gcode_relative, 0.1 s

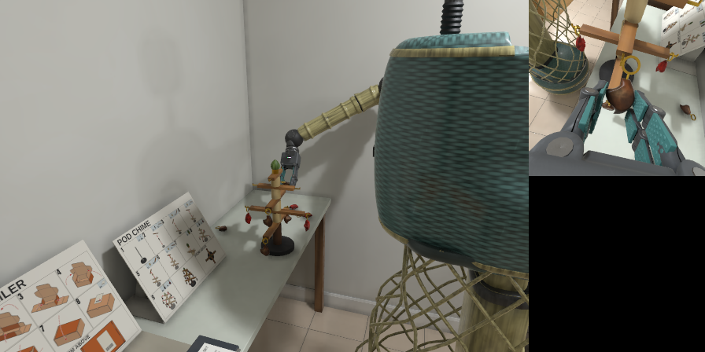R 636 -433 218, -10 67 -74, 99 9 -5, 38. Base. Camera 49 1016 803, 41 -85 -33, -91 -42 -4

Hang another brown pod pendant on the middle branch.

G91 G1 X-0.5 Y0.5 Z-0.6 A0.8 B-0.2 C0.3 S36.1
